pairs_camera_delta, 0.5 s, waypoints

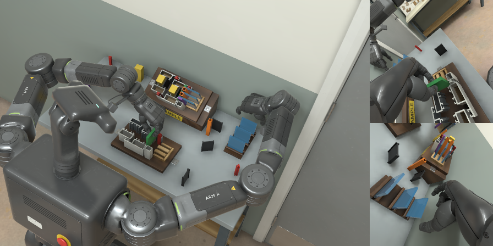R 236 -20 1550, 11 37 92, -86 -43 27, 53, tips 15 0 125, 15 93 125, 6 43 74, -10 40 66, -22 39 60. L -111 34 1472, -2 64 77, -88 -37 28, 0, tips 15 -36 124, 16 -55 125, 7 -45 63, -10 -42 56, -22 -42 51. Base. Camera 1277, 7 -62 -78

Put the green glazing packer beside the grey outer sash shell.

R: position x=+0 y=+0 z=+0 thumb thumb_x=+1 thumb_y=+1 thumb_z=+0 index index_x=+0 index_y=+0 index_z=+0 middle middle_x=+0 middle_y=+0 middle_z=-1 ring ring_x=+0 ring_y=+0 ring_z=+0 little little_x=+0 little_y=+0 little_z=+0 | L: position x=-2 y=+15 z=+18 rotation rx=+0.1 ry=-0.3 rz=-0.5 grip=+1 thumb thumb_x=+1 thumb_y=-9 thumb_z=-3 index index_x=+2 index_y=+8 index_z=-3 middle middle_x=+0 middle_y=+0 middle_z=+0 ring ring_x=+0 ring_y=+0 ring_z=+0 little little_x=+0 little_y=+0 little_z=+0
